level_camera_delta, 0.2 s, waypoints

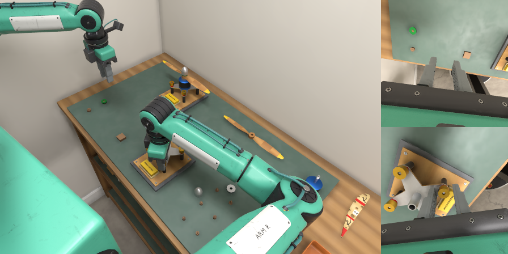R -76 681 468, 0 100 0, -16 0 -99, 30. L -277 553 729, 0 100 0, 69 0 -72, 29. Base. Camera 769, 1 74 67, 100 -1 0

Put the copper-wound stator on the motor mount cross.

R500500501 L500500500 B500500500
